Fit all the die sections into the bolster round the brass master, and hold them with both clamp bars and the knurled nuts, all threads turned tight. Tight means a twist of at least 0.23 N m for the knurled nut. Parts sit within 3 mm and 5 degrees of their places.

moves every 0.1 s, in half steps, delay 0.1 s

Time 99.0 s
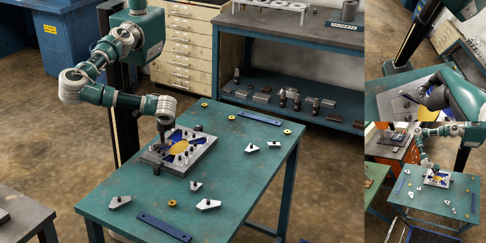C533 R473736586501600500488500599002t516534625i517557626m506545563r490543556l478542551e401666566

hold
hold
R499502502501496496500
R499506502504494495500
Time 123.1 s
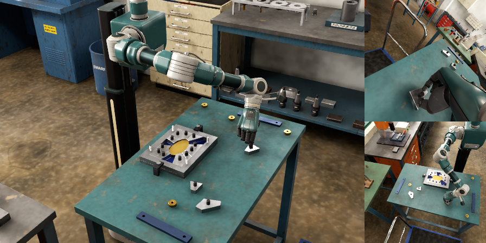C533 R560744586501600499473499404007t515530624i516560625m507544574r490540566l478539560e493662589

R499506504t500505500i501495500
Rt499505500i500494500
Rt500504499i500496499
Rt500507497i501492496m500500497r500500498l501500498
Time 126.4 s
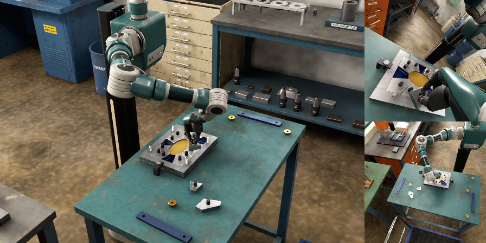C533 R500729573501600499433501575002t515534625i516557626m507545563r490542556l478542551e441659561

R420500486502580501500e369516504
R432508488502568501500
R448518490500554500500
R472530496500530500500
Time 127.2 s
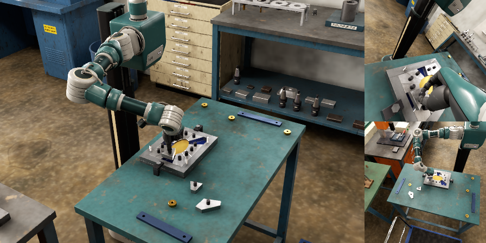C533 R481736569500600499497501600002t515534625i516557626m507545563r490542556l478542551e410664563

hold
R497500501502504501500
R499502502504506501500
R499506502504506501500
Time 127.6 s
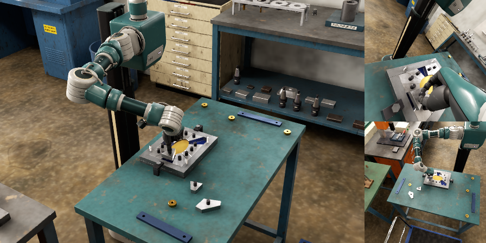C533 R480736568500600500499500600002t515534625i516557626m507545563r490542556l478542551e410664563

R499506504
R499506504
R499506502
R498504499
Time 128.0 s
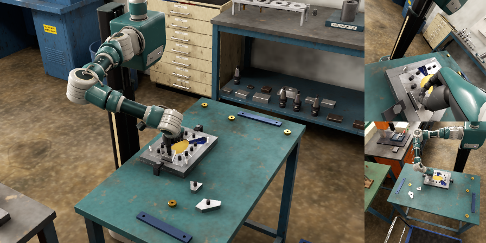C533 R480738569499600502500498600002t515534625i516557626m507545563r490542556l478542551e410664563

R496502499
R496502501
R497504501
R499508502
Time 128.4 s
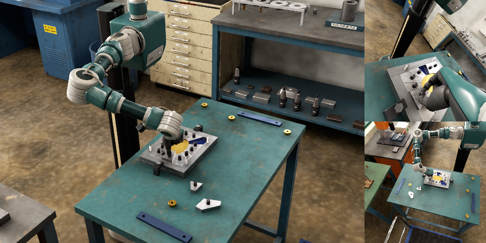C533 R480739568500600502500498600002t515534625i516557626m507545563r490542556l478542551e410665563

R501510504
R499512504
R499510504
R499506502
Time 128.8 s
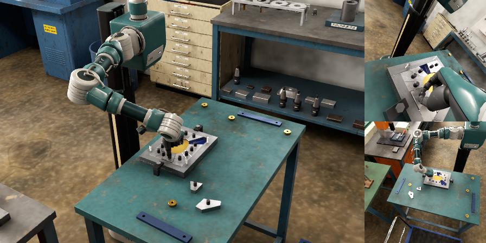C533 R480741568499600502500498600002t515534625i516557626m507545563r490542556l478542551e411665563

Rt503512496r499501500
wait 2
Rt501506499i501493498
R499496504t499500500i500499500r501500500
R499486504t500499500i500501500
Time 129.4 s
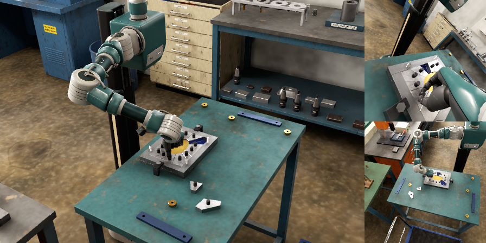C533 R480742568500600502500498600002t515534625i516557626m507545563r490543556l478542551e411665562

R499476502t500499500i500501500
R504460495501496498500t500498500i500502500
R512452485500490500500t500497500i500503500
R530460458498480499500t500493499i499509499m500500502r499500503l500499501
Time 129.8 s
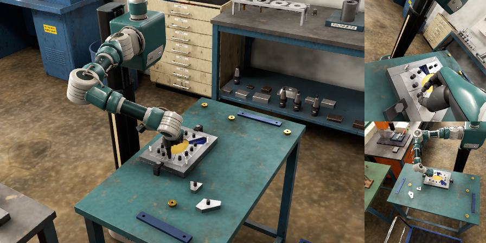C533 R481737567500600502499498600005t515532625i516559627m507545563r491543556l478542551e411664562

R545478433498468499500m500499507r500498506l501498505
R558492415498460499500t500497500m500499505r500499504l500498504
R563498408497456501500t500499500m499499507r500498505l501499506
R561500407496456501500m499500505r500499505l500499504e643498509
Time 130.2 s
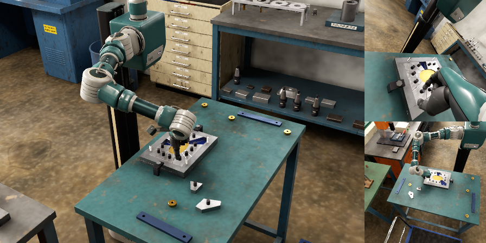C533 R489732555500600501480499598015t515526624i515567626m507544568r490542561l478540554e425663560

R556502414496458499500m500500505r500498503l501499504e648508521
R545512427496466499500r500500502l500500502e636524530
R535524443496472501500e626544539
R522530463496482501500
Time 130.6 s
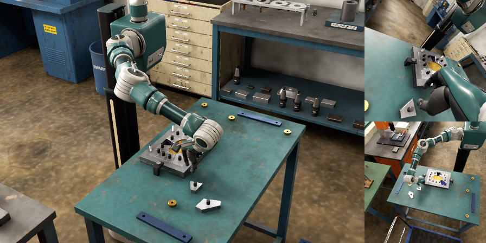C533 R501735535500600500451500587015t515526624i515568626m507543574r490540565l479539559e459667566

R512532485
R501524498498496499500e532528518
R497512503e521516514
Re514508509
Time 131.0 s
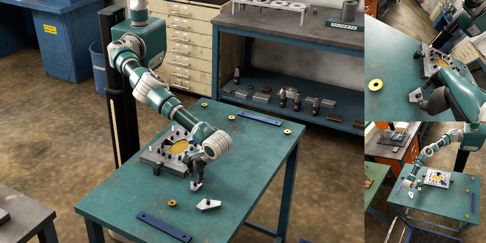C533 R504740531500600499446500584015t515526624i515568626m507543574r490540566l479539560e466672568

hold
hold
hold
hold
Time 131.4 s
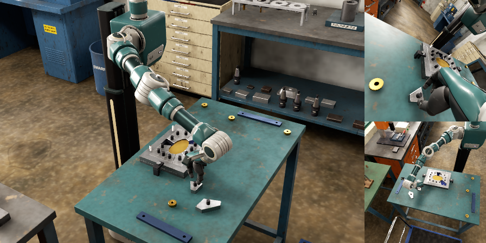C533 R504741531500600499445501584015t515526624i515568626m507543574r490540566l479539560e467672569

hold
hold
R497494508
hold
hold
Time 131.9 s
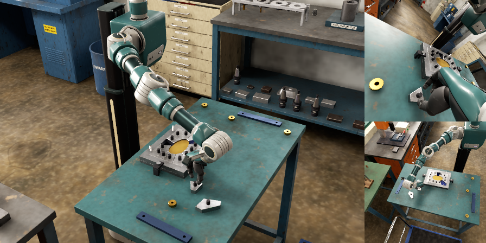C533 R504740531500600499445501584015t515526624i515568626m507543574r490540566l479539560e466672569

hold
R498510506t500504500i500495500e507520505
R498522506499498502500t500505500i500494500e513528507
R496524505499496502500i500494500e516528510
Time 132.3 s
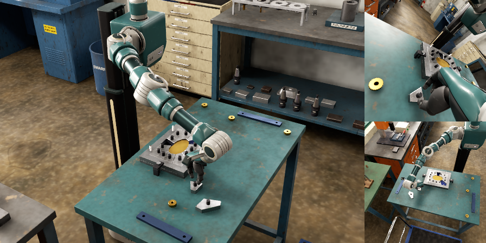C533 R504742532500600499445501584012t515528624i515566626m507543574r490540566l479539560e466672569

R499514504t500504500i500493500e516518510
R495508507t500504500i501494500e512512508
R495508507t500504500i501493500
Rt500504500i500498499
